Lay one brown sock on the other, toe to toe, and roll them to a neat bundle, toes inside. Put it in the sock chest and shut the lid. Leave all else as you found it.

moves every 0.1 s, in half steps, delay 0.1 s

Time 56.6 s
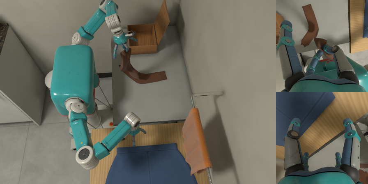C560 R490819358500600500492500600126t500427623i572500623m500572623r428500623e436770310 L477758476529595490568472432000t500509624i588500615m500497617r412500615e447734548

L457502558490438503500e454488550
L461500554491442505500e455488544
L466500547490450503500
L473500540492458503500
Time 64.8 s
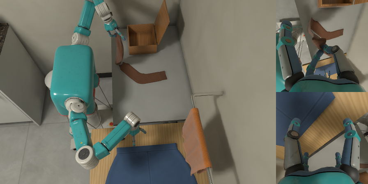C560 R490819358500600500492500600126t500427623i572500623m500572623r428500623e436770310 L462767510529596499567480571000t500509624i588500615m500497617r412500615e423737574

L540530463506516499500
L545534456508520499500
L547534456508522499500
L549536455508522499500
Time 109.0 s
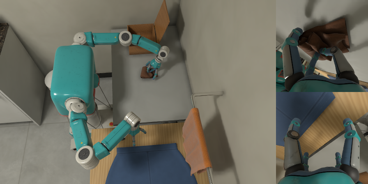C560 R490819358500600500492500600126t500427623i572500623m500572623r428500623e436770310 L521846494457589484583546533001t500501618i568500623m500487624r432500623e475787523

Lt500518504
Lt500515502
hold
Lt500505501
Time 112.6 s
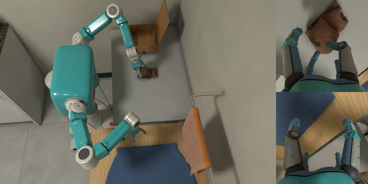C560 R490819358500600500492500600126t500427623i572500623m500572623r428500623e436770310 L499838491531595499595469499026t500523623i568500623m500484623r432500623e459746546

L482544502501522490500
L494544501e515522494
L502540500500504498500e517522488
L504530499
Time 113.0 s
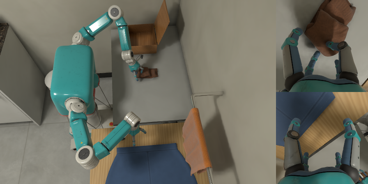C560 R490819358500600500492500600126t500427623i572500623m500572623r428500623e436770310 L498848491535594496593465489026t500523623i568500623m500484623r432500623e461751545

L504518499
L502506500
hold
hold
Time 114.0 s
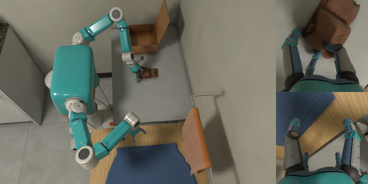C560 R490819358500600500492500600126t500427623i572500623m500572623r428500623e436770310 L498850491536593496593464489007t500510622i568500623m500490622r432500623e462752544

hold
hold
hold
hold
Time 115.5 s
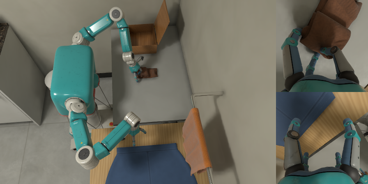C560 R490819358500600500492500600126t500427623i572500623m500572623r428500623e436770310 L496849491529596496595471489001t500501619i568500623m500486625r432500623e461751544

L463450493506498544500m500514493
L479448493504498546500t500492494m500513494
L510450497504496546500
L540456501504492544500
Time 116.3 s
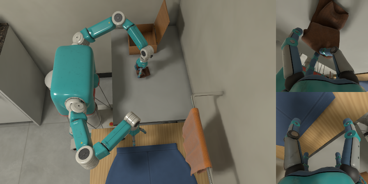C560 R490819358500600500492500600126t500427623i572500623m500572623r428500623e436770310 L503833491468595500595532500000t500499617i568500623m500486625r432500623e470763535

L566526508501482510500
L559534506501486504500
L553536505500490500500
L545536504
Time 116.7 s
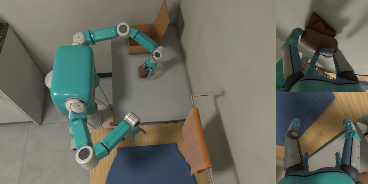C560 R490819358500600500492500600126t500427623i572500623m500572623r428500623e436770310 L516840492460592495591540510000t500499617i568500623m500486625r432500623e474777524

L534528502
L522518501
L510508503
L502502502
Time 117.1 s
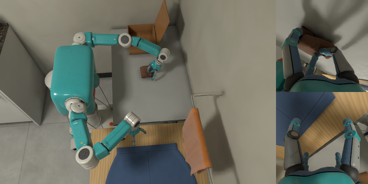C560 R490819358500600500492500600126t500427623i572500623m500572623r428500623e436770310 L523846492461592495591540511000t500499617i568500623m500486625r432500623e475786515

L500498500
hold
hold
hold
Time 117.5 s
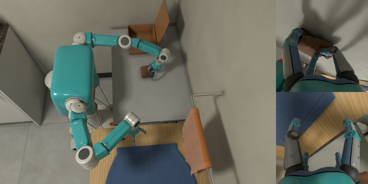C560 R490819358500600500492500600126t500427623i572500623m500572623r428500623e436770310 L523846492461592495591540511000t500499617i568500623m500486625r432500623e475787515

Lt500502502m500507496
Lt500517504m500497498
Lt500517504
Lt500518503
Lt500512502m500498500
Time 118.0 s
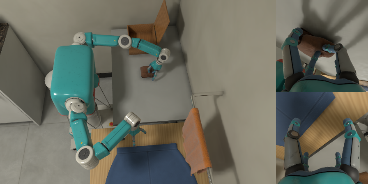C560 R490819358500600500492500600126t500427623i572500623m500572623r428500623e436770310 L523846492461592495591539512018t500516622i568500623m500484623r432500623e475786515

hold
Lt500503501
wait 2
L502490500500500498500
L504478501501500496500
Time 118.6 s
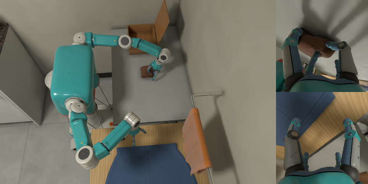C560 R490819358500600500492500600126t500427623i572500623m500572623r428500623e436770310 L523846492461592495591539512026t500523623i568500623m500484623r432500623e475786515

L502462502502500488500
L496450501503500479500
L486448500502500471500
L477456497504500467500e472402566
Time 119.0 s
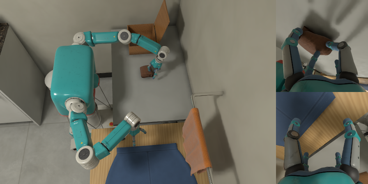C560 R490819358500600500492500600126t500427623i572500623m500572623r428500623e436770310 L524838493472596497595529512026t500523623i568500623m500484623r432500623e473772525

L471462498503500463500
L463466497505500459500
L459470495505500457500
L465478494504500465500
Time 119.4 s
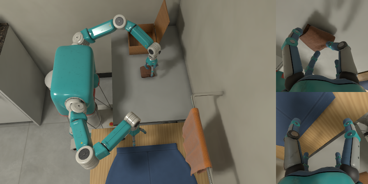C560 R490819358500600500492500600126t500427623i572500623m500572623r428500623e436770310 L518831492501600501599499513026t500523623i568500623m500484623r432500623e465752537

L477486495501500478500
L490494497
hold
hold
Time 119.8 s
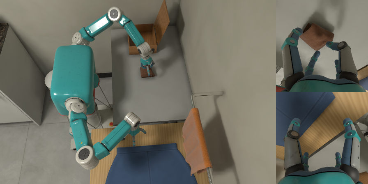C560 R490819358500600500492500600126t500427623i572500623m500572623r428500623e436770310 L515829491515599501598485513026t500523623i568500623m500484623r432500623e461747538

hold
L498496500
Lt500507500m500493500
Lt500522501m500490500
Lt500529502m500483504
Lt500528499m500482503
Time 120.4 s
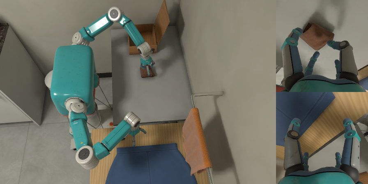C560 R490819358500600500492500600126t500427623i572500623m500572623r428500623e436770310 L515828491514599501598486513047t500537624i568500623m500477623r432500623e461747538

L498498500m500482502
Lm500485500
Lm500485499
Lm500486498
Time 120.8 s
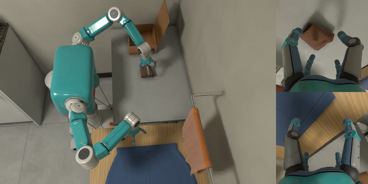C560 R490819358500600500492500600126t500427623i572500623m500572623r428500623e436770310 L515828491514599501598486513089t500559623i568500623m500457626r432500623e461747538

Lm500486497
hold
hold
hold
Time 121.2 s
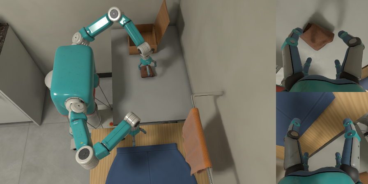C560 R490819358500600500492500600126t500427623i572500623m500572623r428500623e436770310 L515828491514599501598486513104t500559623i568500623m500442623r432500623e461747538

L497510504501500504500
L495524509499500508500
L494542515498498514500
L494554519498498518500
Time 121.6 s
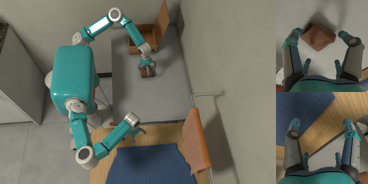C560 R490819358500600500492500600126t500427623i572500623m500572623r428500623e436770310 L514832493510599501599490513105t500559623i568500623m500441623r432500623e463751539

L494556515498498516500
L495552509
L496542502501500504500
L498536500
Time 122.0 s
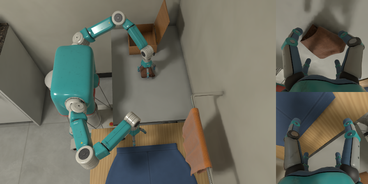C560 R490819358500600500492500600126t500427623i572500623m500572623r428500623e436770310 L513845495500600500599500514105t500559623i568500623m500441623r432500623e467759539

L498526500500500500500
L498516500
hold
hold
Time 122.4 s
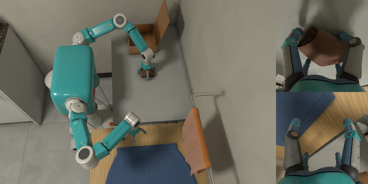C560 R490819358500600500492500600126t500427623i572500623m500572623r428500623e436770310 L513850495500600500599500514105t500559623i568500623m500441623r432500623e468761539

hold
hold
Lt500491500i494500500m500510500r506500500
Lt500471500i486500502m500519501r514500502
Lt500474501i486500502r514500502
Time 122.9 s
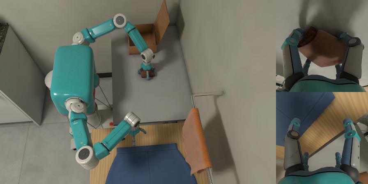C560 R490819358500600500492500600126t500427623i572500623m500572623r428500623e436770310 L513850495500600500599500514086t500548624i562500624m500449623r438500624e468761539

Lt500476500i487500501m500514501r513500501
Lt500483499i491500500m500513501r509500500
Lt500490499i493500499m500513500r507500499
Li494500498m500513499r506500498
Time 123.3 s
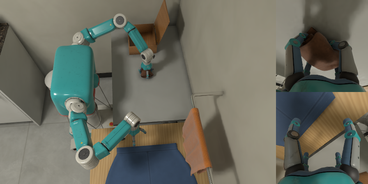C560 R490819358500600500492500600126t500427623i572500623m500572623r428500623e436770310 L513850495500600500599500514044t500523623i549500624m500465625r451500624e468761539

Li496500499m500513499r504500499
Lm500510499
hold
hold
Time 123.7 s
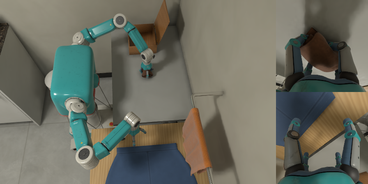C560 R490819358500600500492500600126t500427623i572500623m500572623r428500623e436770310 L513850495500600500599500514033t500523623i545500623m500476624r455500623e468761539

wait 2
L498488500
L498472500
L498450502
L499430506e483462506
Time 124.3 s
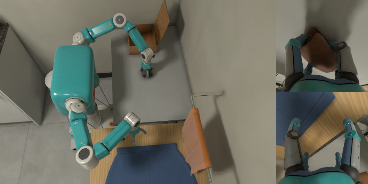C560 R490819358500600500492500600126t500427623i572500623m500572623r428500623e436770310 L513846495500600500599500514032t500522623i545500623m500477624r455500623e467758540

L500412518
L500398532
L500390546
L500390559
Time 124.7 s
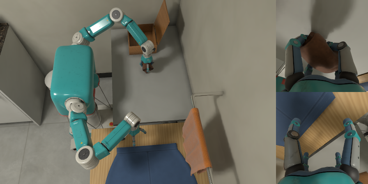C560 R490819358500600500492500600126t500427623i572500623m500572623r428500623e436770310 L513827501500600500599500514032t500522623i545500623m500477624r455500623e460749545

L500400575
L502414591
L504430606e460486550
L503444617e460492550
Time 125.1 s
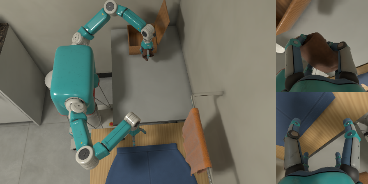C560 R490819358500600500492500600126t500427623i572500623m500572623r428500623e436770310 L513807518500600500599500514032t500522623i545500623m500477624r455500623e451744556

L502460621e464502549
L502476623e470512546
L502492627e475518544
L503504629e481524541
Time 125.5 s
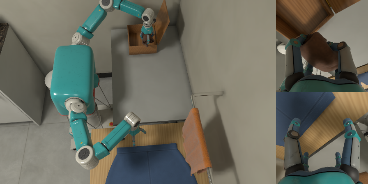C560 R490819358500600500492500600126t500427623i572500623m500572623r428500623e436770310 L514800544500600500599500514032t500522623i545500623m500477624r455500623e444746566

L502510625e486526534
L501510615e491524525
L501506585
L501502556
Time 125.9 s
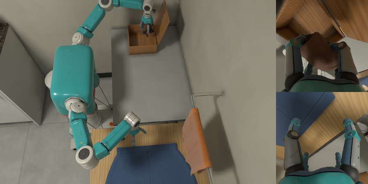C560 R490819358500600500492500600126t500427623i572500623m500572623r428500623e436770310 L514803570500600500599500514032t500522623i545500623m500477624r455500623e442750571

L500500528
hold
hold
hold
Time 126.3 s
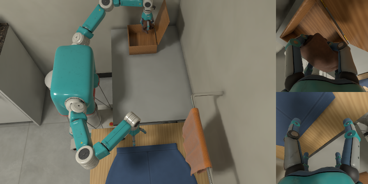C560 R490819358500600500492500600126t500427623i572500623m500572623r428500623e436770310 L514803575499600500599501514032t500522623i545500623m500477624r455500623e442751572

hold
hold
hold
hold
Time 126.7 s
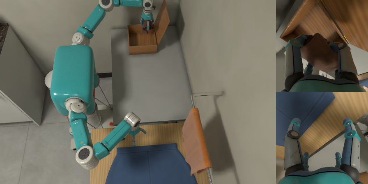C560 R490819358500600500492500600126t500427623i572500623m500572623r428500623e436770310 L514803575500600500599500514032t500522623i545500623m500477624r455500623e442751572

hold
hold
hold
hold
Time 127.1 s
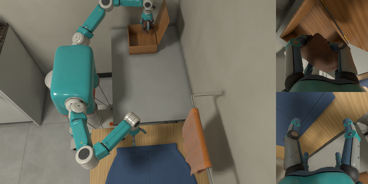C560 R490819358500600500492500600126t500427623i572500623m500572623r428500623e436770310 L514803575500600500599500514032t500522623i545500623m500477624r455500623e442751572

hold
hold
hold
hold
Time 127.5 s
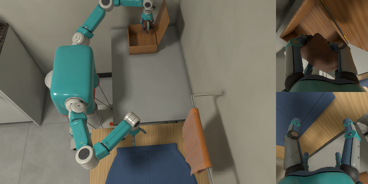C560 R490819358500600500492500600126t500427623i572500623m500572623r428500623e436770310 L514803575500600500599500514032t500522623i545500623m500477624r455500623e442751572

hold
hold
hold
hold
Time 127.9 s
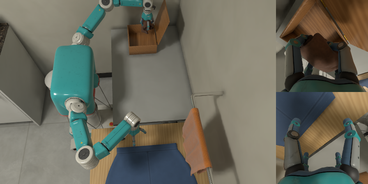C560 R490819358500600500492500600126t500427623i572500623m500572623r428500623e436770310 L514803575500600500599500514032t500522623i545500623m500477624r455500623e442751572

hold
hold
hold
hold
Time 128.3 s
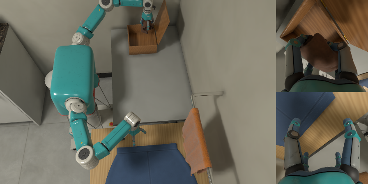C560 R490819358500600500492500600126t500427623i572500623m500572623r428500623e436770310 L514803575500600500599500514032t500522623i545500623m500477624r455500623e442751572

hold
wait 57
L498514500
L496534499
L494562499
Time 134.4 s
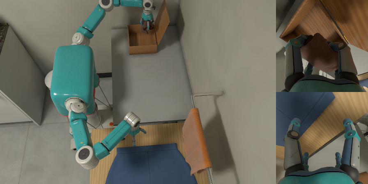C560 R490819358500600500492500600126t500427623i572500623m500572623r428500623e436770310 L514806575500600500599500514032t500522623i545500623m500477624r455500623e442753573

L492582501
L486592500
L482590498
L473582497e488518518
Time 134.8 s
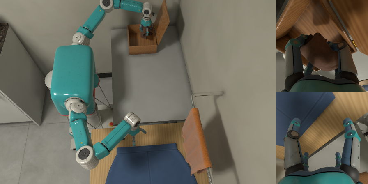C560 R490819358500600500492500600126t500427623i572500623m500572623r428500623e436770310 L512824574499600500599501514032t500522623i545500623m500477624r455500623e441758577

L465572496e486514518
L461562495e480510519
L461552495
L461546495
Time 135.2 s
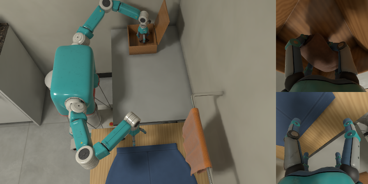C560 R490819358500600500492500600126t500427623i572500623m500572623r428500623e436770310 L505839574500600500599500514032t500522623i545500623m500477624r455500623e437761581

L463538497
L471526498
L480516499
L490506497
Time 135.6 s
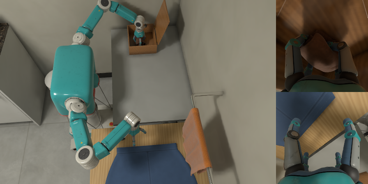C560 R490819358500600500492500600126t500427623i572500623m500572623r428500623e436770310 L498847573500600500599500514032t500522623i545500623m500477624r455500623e434762583

hold
hold
hold
Lt500514500i514500500m500490500r486500500
Lt500525502m500483503
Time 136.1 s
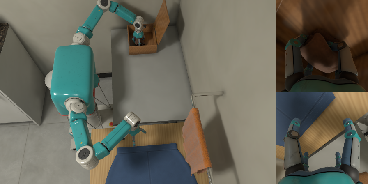C560 R490819358500600500492500600126t500427623i572500623m500572623r428500623e436770310 L498848572500600500599500514036t500525623i548500624m500476624r452500624e434762583

Lt500529501m500482502r488500499
Lt500525499i505500499m500482501
Lm500485499
Lm500485498r499500500
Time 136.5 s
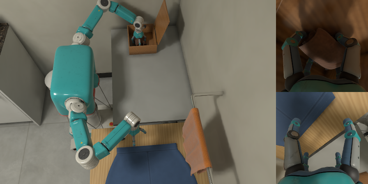C560 R490819358500600500492500600126t500427623i572500623m500572623r428500623e436770310 L498848572500600500599500514090t500557624i559500623m500454626r441500623e434762583

Li501500500m500486497
Lm500490498
hold
hold
